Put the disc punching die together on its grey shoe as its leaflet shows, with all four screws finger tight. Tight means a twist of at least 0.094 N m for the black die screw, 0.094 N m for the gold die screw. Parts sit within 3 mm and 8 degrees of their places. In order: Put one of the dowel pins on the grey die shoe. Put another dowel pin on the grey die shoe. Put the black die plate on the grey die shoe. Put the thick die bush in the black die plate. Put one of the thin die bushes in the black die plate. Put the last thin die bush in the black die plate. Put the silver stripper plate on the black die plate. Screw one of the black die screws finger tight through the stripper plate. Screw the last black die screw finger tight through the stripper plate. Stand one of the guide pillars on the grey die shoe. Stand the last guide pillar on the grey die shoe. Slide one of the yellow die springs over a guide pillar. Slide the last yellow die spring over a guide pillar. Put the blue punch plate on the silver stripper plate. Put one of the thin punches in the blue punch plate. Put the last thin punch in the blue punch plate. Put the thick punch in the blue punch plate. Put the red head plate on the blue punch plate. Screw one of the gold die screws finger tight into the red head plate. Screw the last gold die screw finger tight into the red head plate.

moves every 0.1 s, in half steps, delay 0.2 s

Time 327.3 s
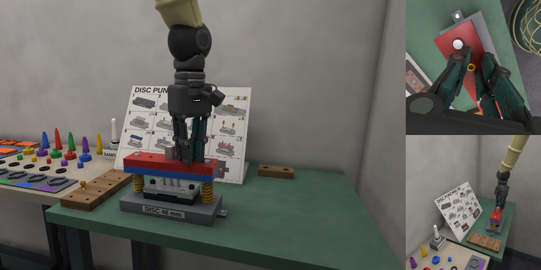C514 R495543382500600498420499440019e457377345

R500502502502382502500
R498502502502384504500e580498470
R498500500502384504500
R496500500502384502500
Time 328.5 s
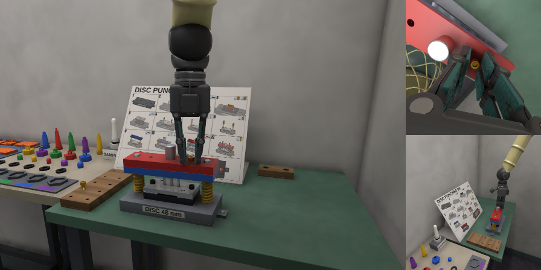C514 R494543382499600498599501512019e505380326

R500498500500384502500
R500500502502384502500
R500502502502386502500e580558466
R500500500502386502500
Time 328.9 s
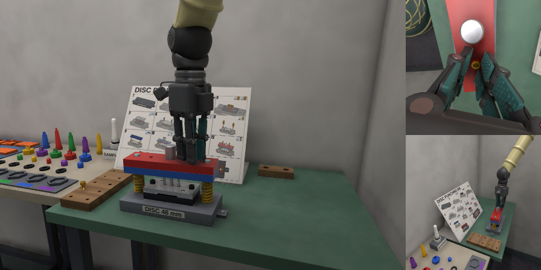C514 R494543382499600498554502584019e526390317

R500498498502388502500e566556471
R500498500500388500500e559556476
R500500500500390500500
R500504502502390502500
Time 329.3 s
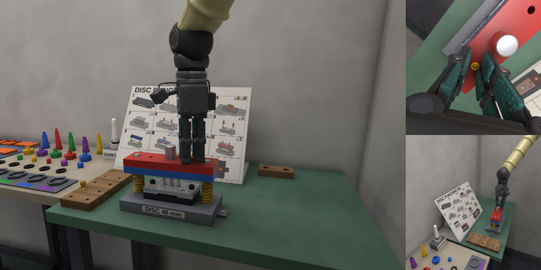C514 R494543382499600498463501593019e544405309

R500502500502392502500e542548484
R500498500500398500500
R498498500500414500500e525534491
R498500500500436500481
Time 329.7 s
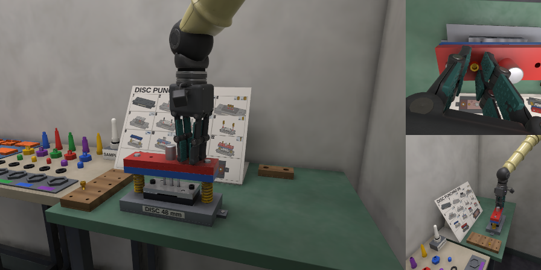C514 R495544382499600498411500545019e551412306

R498500500500464502500
hold
R500500500500500500500
R500500500
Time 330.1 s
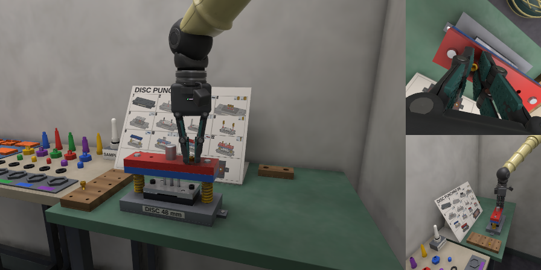C514 R494543382499600498400499497005e555418304

hold
hold
hold
R500500500500524500500
